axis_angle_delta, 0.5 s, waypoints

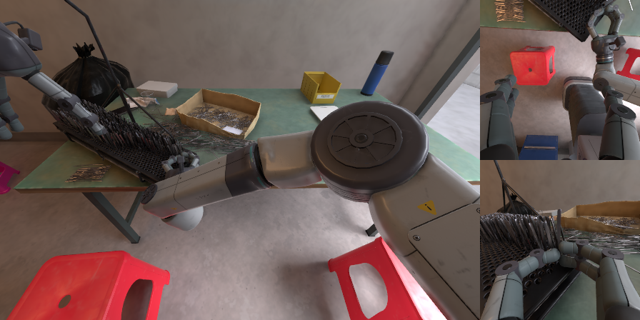R 763 177 84, 97 23 -8, 23 -97 -9, 0, tips 0 -9 130, 12 7 130, -12 6 131. L 577 312 318, 0 0 -100, 0 -100 0, 126, tips 0 75 145, 12 -74 147, -12 -74 147. Camera 306 -1 487, 73 -4 -68, -4 -100 2

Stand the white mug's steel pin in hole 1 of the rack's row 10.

right gripper: 1.4; thumb: 0.0 -0.7 0.0; index: 0.0 0.8 0.0; middle: 0.0 0.9 0.0
left position: 0.0 0.0 0.0; rotation: 0.67 -0.74 0.00 0.1
